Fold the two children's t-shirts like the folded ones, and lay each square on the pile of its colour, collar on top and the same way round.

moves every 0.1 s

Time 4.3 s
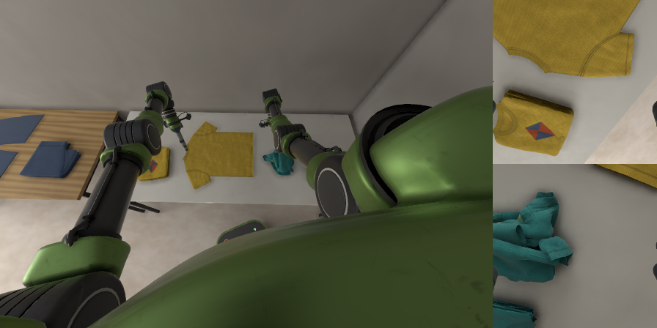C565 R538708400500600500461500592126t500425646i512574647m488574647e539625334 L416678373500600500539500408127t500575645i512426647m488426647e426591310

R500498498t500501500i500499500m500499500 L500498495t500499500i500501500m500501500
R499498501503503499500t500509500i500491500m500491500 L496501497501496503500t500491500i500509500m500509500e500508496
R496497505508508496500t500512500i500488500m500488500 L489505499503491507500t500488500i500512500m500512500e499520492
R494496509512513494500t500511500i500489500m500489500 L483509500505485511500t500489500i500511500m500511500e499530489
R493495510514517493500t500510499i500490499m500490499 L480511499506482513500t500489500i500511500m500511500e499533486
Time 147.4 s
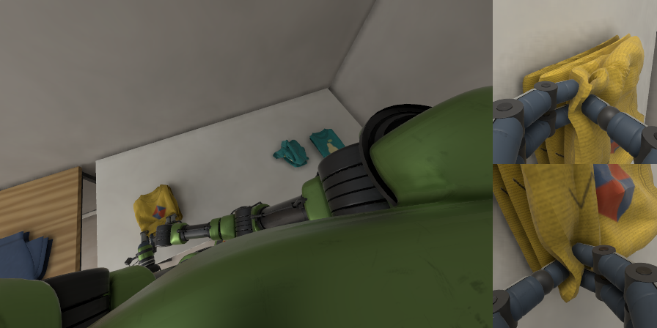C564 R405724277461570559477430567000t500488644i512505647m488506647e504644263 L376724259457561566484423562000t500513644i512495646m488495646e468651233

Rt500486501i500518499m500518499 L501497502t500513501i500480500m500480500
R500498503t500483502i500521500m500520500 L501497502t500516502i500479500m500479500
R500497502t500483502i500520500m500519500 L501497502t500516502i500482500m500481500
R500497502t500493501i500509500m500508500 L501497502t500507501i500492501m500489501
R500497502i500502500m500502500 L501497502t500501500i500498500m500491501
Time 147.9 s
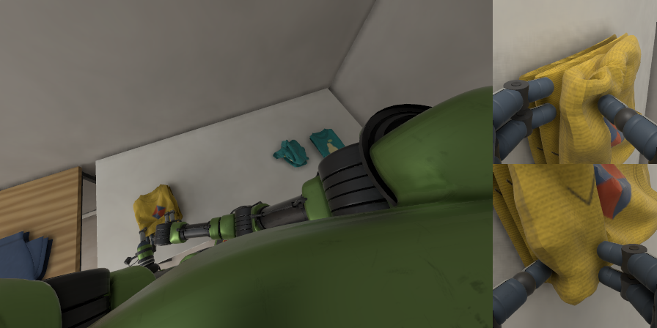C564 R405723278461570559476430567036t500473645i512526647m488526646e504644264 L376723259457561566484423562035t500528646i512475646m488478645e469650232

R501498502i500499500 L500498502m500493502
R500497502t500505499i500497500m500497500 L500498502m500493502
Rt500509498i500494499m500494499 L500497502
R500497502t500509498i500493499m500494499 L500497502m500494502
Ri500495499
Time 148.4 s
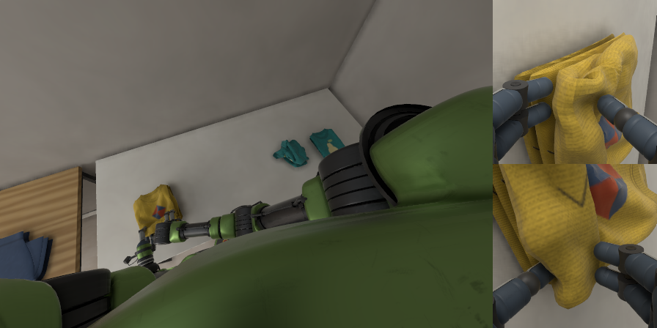C564 R404722279461570559476430567027t500478644i512523646m488523646e504644264 L376722260457562566484423562038t500527645i512474646m488473646e469650232

Rt500502500 L501499502
Ri500499500m500499500 L501499501
Rt500499501 Lm500497501
R501499500i500500501m500500501 Lm500498501
Rt500498501i500501501
Lm500499500
hold
Lm500501500
R501499500
hold
Lm500501500
hold
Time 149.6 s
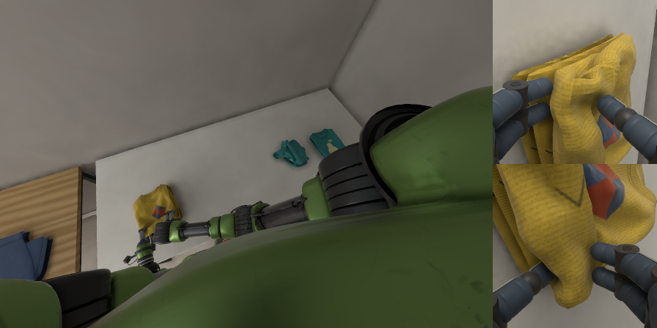C564 R404722279461570559476430567025t500478645i512521646m488521646e504644264 L376722260457561566484423562037t500527645i512474646m488473647e470650232

R500500500
Lm500501499
hold
R501499500 Lm500501500
hold
L501499500
B496499500
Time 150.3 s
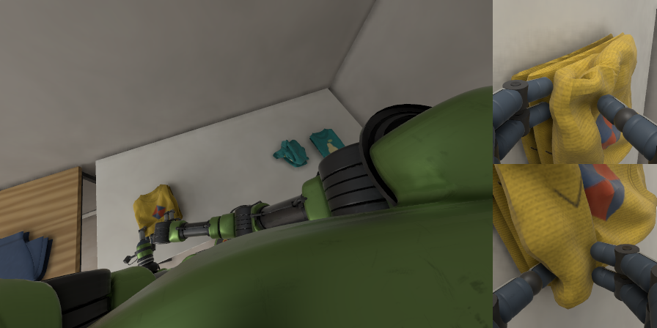C564 R404722280461570559476430567025t500478645i512521646m488521646e504644264 L376722260457561566484423562037t500527645i512474646m488474647e470650232

B483497500
B468495500
B457494501
B458493501
B468495500
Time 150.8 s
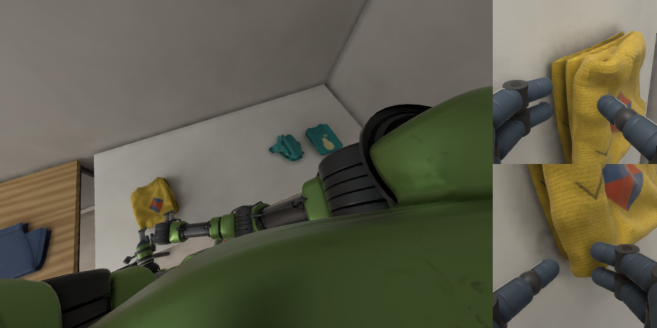C565 R405722278461571559476430568025t500478645i512521646m488521646e506644261 L377722259457562566484423562037t500527645i512474646m488474647e472650229

Rt500495500i500505500m500505500
hold
hold
hold
hold
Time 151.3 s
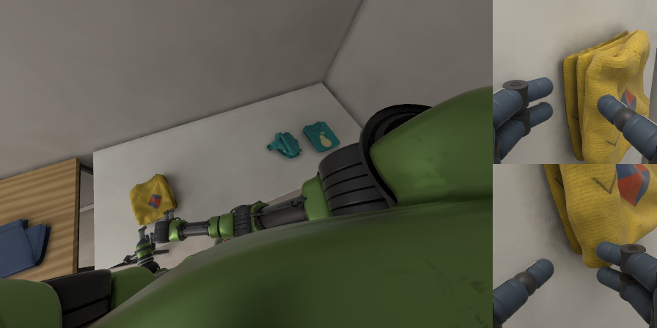C565 R405722279461571559476430568035t500474645i512526647m488526647e505643262 L376722260457562566484423562037t500527645i512474646m488474647e471650230

hold
hold
hold
hold
hold
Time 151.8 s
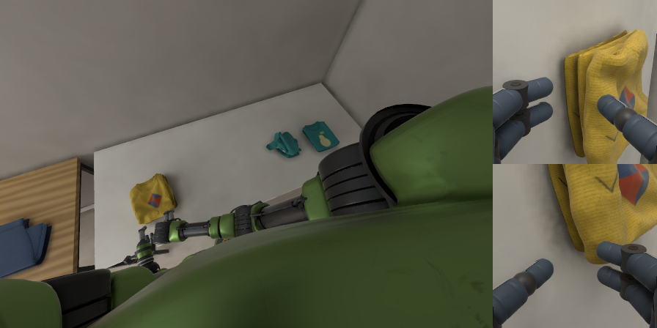C564 R404722280461570560477430567035t500473645i512526647m488526647e503644265 L376721261457561566484423561037t500527645i512474646m488474647e469650233

hold
hold
hold
R503498499499501500500 L501497499
R506492503495505502500 L497492501497500499500
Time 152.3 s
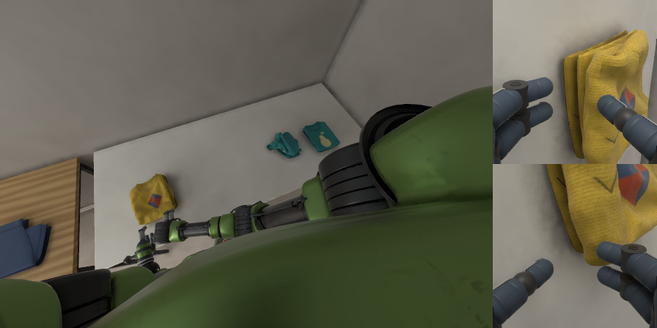C564 R404722280461570559476430568035t500473645i512526647m488526647e504644264 L376722261457561566484423562037t500527645i512474646m488474647e470650232

R510485508491509503500 L493485502494501498500
R515478511487513505500 L490479504492502497500
R518476513486515505500 L489476504491502496500
R518475512485516506500 L489475504491502496500
R517476513485516505500 L489475504491502496500
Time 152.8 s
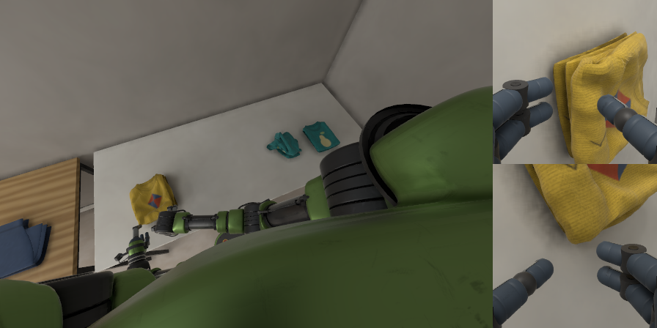C564 R409715283466577554492441580035t500473645i512526647m488526647e512648267 L372715262461570560483430569037t500527645i512474646m488474647e473649230

R515481514486517505500 L489479504492501496500
R511486516488518504500 L489483506493501496500
R509493518490519503500 L489487508493500496500
R506496519490520502500 L489488510493500496500
R506498519491520502500 L489490510493499496500
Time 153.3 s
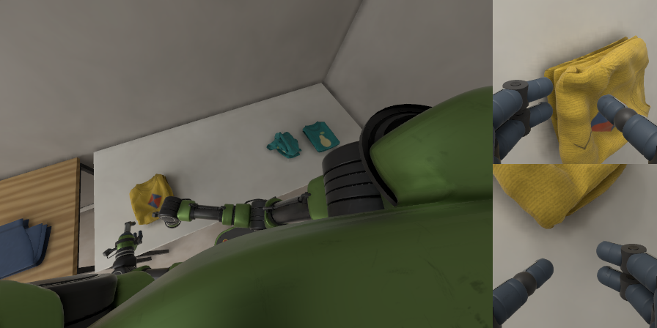C564 R413710289473584548513454588035t500473645i512526647m488526647e516649270 L368709264466577554480438576037t500527645i512474646m488474647e472650226

R505499520491520502500 L489490510494499496500
R506499519491520502500 L489490510494499496500
R506499520491521502500 L489490510494500496500
R506499519490521501500 L489490510494500496500
R505499520491521501500 L489490510494500496500
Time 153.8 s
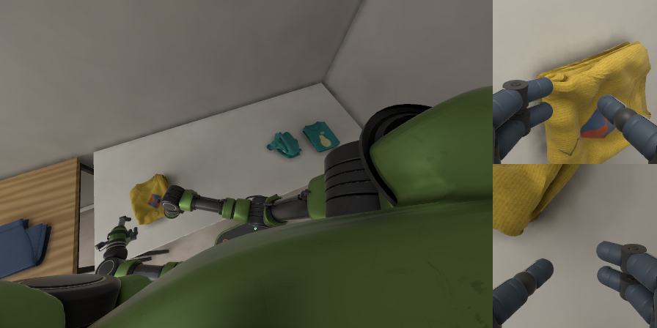C564 R416710297485590542541467585035t500473645i512526647m488526647e516649273 L363705268471584546476447581037t500527645i512474646m488474647e468651223

R505499520491520502500 L489490510493499496500
R505498520491520502500 L490491510493499496500
R506498520491520502500 L490490510493499496500
R506498520491520502500 L489490510494500496500
R507499520491520502500 L490490510494500495500
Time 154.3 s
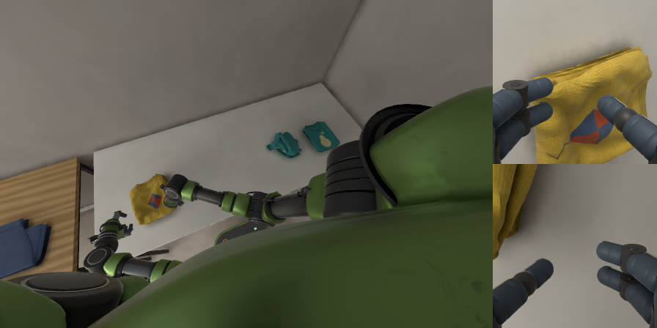C564 R417710304493594534562478575035t500473645i512526647m488526647e516648276 L359702272475589538472456585037t500527645i512474646m488474647e462652221

R506499520491521502500 L489490510494500495500
R506499520491521502500 L489491510494499495500
R506499520491521502500 L489490510493499496500
R506499520491520502500 L489491510493499496500
R506500520490520502500 L489490510493500496500
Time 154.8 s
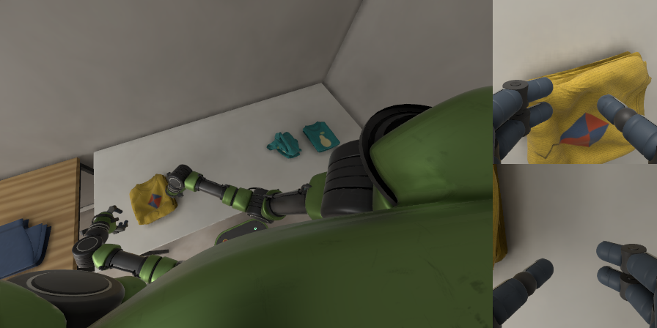C564 R420710313499598521583489555035t500473645i512526647m488526647e516648279 L354699276481594529469466589037t500527645i512474646m488474647e454653222

R506499520490520502500 L489490510494500496500
R506499520491520501500 L489490510494500496500
R506499520491520501500 L489491510494499496500
R506499520491520501500 L490491510494499496500
R507499520491521502500 L490491510493499495500
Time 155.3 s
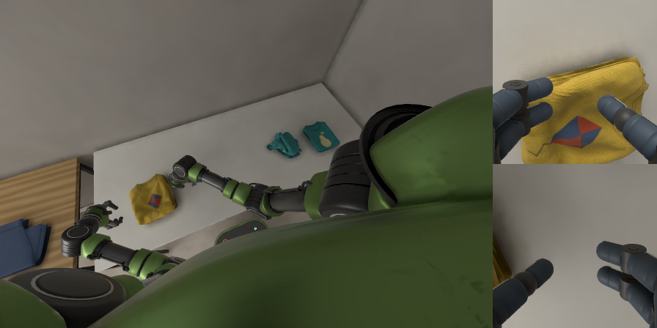C564 R422710320501600508595496531035t500473645i512526647m488526647e515647283 L349696280486597521467476591037t500527645i512474646m488474647e444654224

R507499519491520502500 L490491510494500496500
R505499514494514502500 L493492507495500497500
R503499508497508501500
hold
R502499500500501500500 L501499499
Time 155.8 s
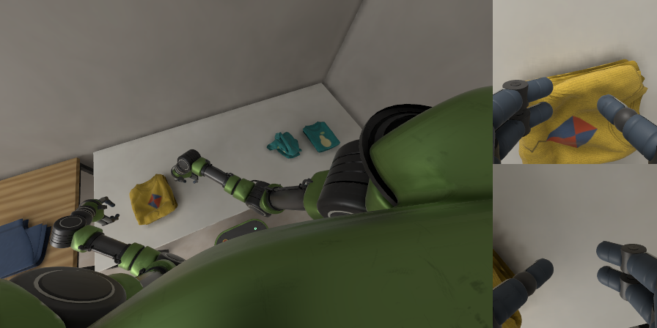C564 R423710325500600500599500514035t500473645i512526647m488526647e516647284 L346693282490598515466483592037t500527645i512474646m488474647e438654227

hold
hold
hold
L507502500499507500500t500504500i500496500m500495500
L513504500498513500500t500513500i500487500m500487500
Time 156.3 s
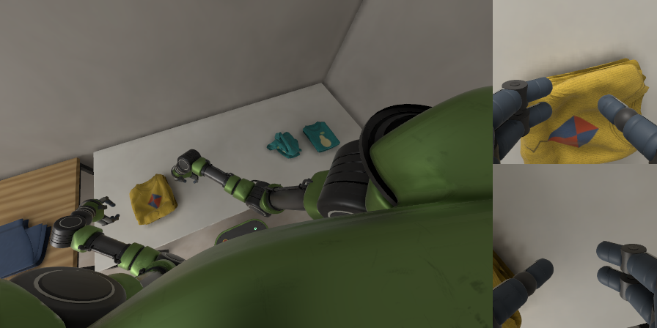C564 R423710325500600500599500513035t500473645i512526647m488526647e516647285 L347694282491599514468484593040t500529645i512472646m488472647e438654227

L518506500497519500500t500520500i500479500m500479500
L520507499497521500500t500523500i500477500m500477500
L520508499497523500500
L520508499496523500500
L520508500496523500500
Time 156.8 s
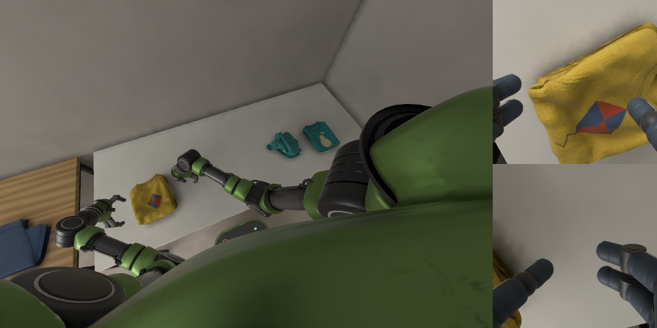C564 R423710325500600500599500513035t500473645i512526647m488526647e515647285 L354697282494599512494487599088t500553646i512449646m488449647e438654227

L520507500496522500500
L521508500497522499500
L521508500497522499500
L521508500496522499500
L520507500496522500500
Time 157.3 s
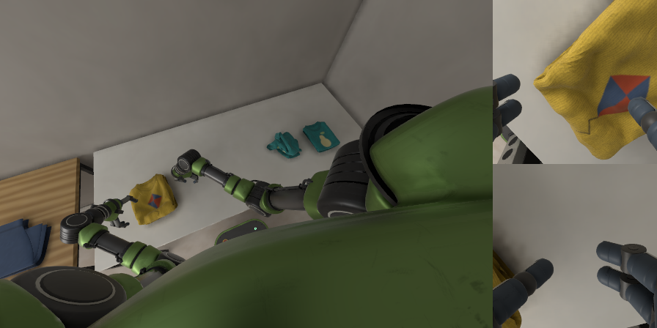C564 R423710325500600500599500513035t500473645i512526647m488526647e516647285 L362701282498600508527493596090t500554646i512448646m488448647e438654227

L520507500496522500500
L520508500496523500500
L520508500496523499500
L520508499496522499500
L520508500497522500500
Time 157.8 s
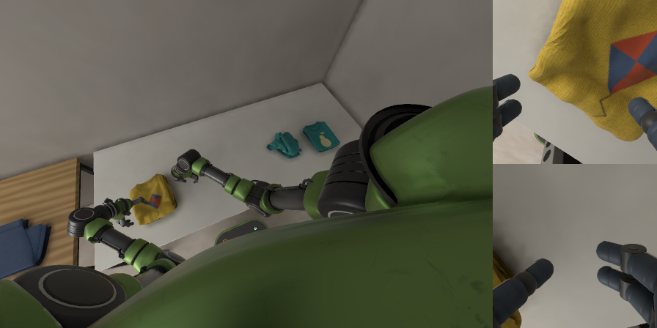C564 R423710325500600500599500513035t500473645i512526647m488526647e516647285 L370704282500600503555498584090t500554646i512448646m488448647e437654228

L519509500497522500500
L515514500498523500500
L510519499499523500500
L505523499499522500500
L504525499500521500500
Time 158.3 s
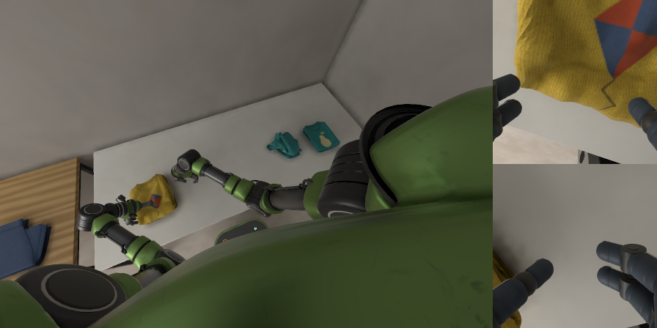C564 R423710325500600500599500513035t500473645i512526647m488526647e515647285 L374711282500600500577500563090t500554646i512448646m488448647e436654229

L503522499500515500500
L502519499500509500500
L502515499
L501514499
L501514500
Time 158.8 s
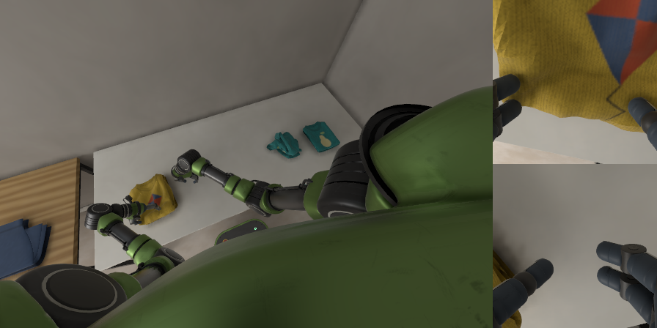C564 R423710325500600500599500513035t500473645i512526647m488526647e516647285 L374718282500600500584500555090t500554646i512448646m488448647e435653230

L501514500
L501514500
L501514499
hold
L502505499
